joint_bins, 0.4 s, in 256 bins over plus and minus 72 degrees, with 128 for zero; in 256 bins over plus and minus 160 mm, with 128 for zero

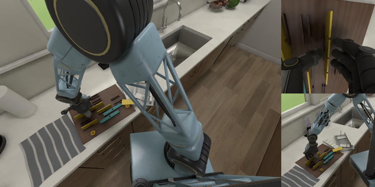R joints -55 28 7 118 -21 26 49, 386 515 969, 17 9 -98, 85 49 19, 17, tips 0 -22 176, 30 19 178, 0 19 177, -30 18 178. Torso joints 538. Camera 11 197 1677, 55 -6 -83, -11 -99 0

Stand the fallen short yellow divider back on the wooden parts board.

131 121 132 126 132 137 123 29 128 128 128 128 128 128 128 128 128 128 128 128 128
